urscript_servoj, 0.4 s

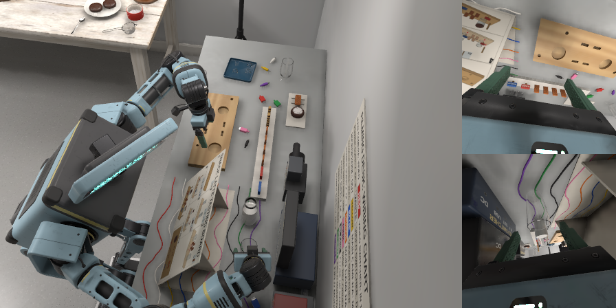R joints 120 30 -67 69 114 -87 -59, 621 -107 128, -12 65 -75, -98 -17 1, 80. L joints 145 66 -71 127 109 -109 65, 405 296 213, 20 1 -98, 0 100 1, 110. Torso joints 264. Base. Camera 624 -725 1492, -7 59 -80, 99 16 2
servoj([2.0902, 0.5192, -1.1640, 1.2000, 1.9941, -1.5133, -1.0326]) # right
rq_move(69) # right
servoj([2.5288, 1.1432, -1.2392, 2.2099, 1.8978, -1.9008, 1.1260]) # left
rq_move(0) # left
set_torso([0.264])
set_base([0.000, 0.000, 0.0000])

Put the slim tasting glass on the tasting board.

servoj([2.0850, 0.5143, -1.1639, 1.1940, 1.9928, -1.5158, -1.0441]) # right
set_base([0.000, 0.000, 0.0001])
